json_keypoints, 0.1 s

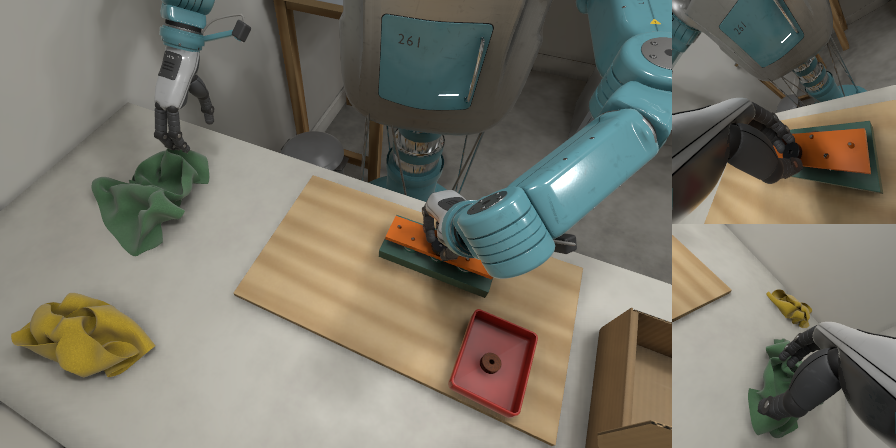R 420 -373 129, -1 -2 -100, 98 -20 -1, 60, tips 15 9 125, 21 84 125, 4 84 126. L 518 77 78, 0 -1 -100, 88 47 0, 19, tips 17 -30 124, 24 -66 125, 6 -63 124. Base. Camera 852 28 592, -53 -19 -83, -27 96 -5
{"right": {"points": [420.9, -371.1, 248.9, 380.4, -365.1, 129.2, 458.8, -381.3, 128.7], "thumb": [15.2, 9.0, 124.6], "index": [21.2, 84.0, 125.2], "middle": [3.9, 84.4, 125.6]}, "left": {"points": [517.7, 78.8, 198.3, 535.6, 86.4, 78.3, 500.9, 67.9, 78.4], "thumb": [16.7, -30.2, 124.2], "index": [24.1, -65.8, 125.1], "middle": [6.2, -63.3, 124.4]}, "base": [0.0, 0.0, 0.000]}

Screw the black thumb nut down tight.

{"right": {"points": [420.7, -371.3, 249.0, 379.8, -365.1, 129.3, 459.0, -381.5, 128.7], "thumb": [15.3, 8.1, 124.6], "index": [21.1, 84.7, 125.2], "middle": [3.9, 84.6, 125.6]}, "left": {"points": [516.9, 78.5, 198.4, 528.9, 83.2, 78.4, 505.8, 71.0, 78.5], "thumb": [16.2, -30.6, 124.3]}, "base": [-0.2, 0.0, 0.000]}
